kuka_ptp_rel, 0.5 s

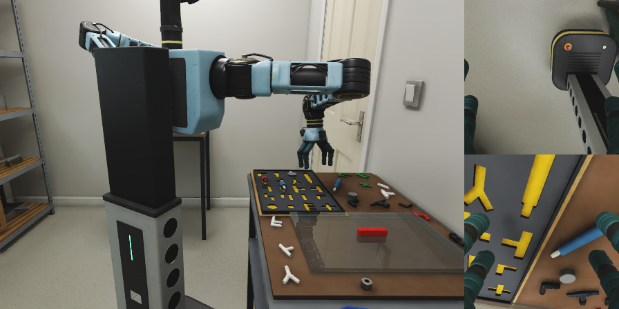R joints 96 72 -114 110 -97 82 -103, 401 -365 91, -12 -14 -98, 78 -63 -1, 84, tips 19 -49 131, 19 51 131, -19 51 131, -19 -51 131. L joints -9 120 14 127 -64 75 -51, 368 299 254, 0 0 -100, 0 -100 0, 112, tips 19 66 131, 19 -66 131, -19 -66 131, -19 66 131. Torso joints 755. Base. Camera -645 -620 430, 83 49 -29, 51 -86 1

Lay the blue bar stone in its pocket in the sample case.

R: PTP_REL {A1 -3.13, A2 -5.65, A3 -2.09, A4 -22.89, A5 12.50, A6 4.28, A7 15.90}
R: GRIP(35.1)
R: SET_thumb({thumb_x 0.0, thumb_y 21.0, thumb_z -20.2})
R: SET_index({index_x 0.0, index_y -20.3, index_z -20.5})
R: SET_middle({middle_x 0.0, middle_y -19.6, middle_z -20.2})
R: SET_ring({ring_x 0.0, ring_y 20.3, ring_z -20.5})
L: PTP_REL {A1 0.23, A2 -0.05, A3 -0.02, A4 0.02, A5 0.09, A6 0.18, A7 -0.03}
SET_torso({t1 -0.9})
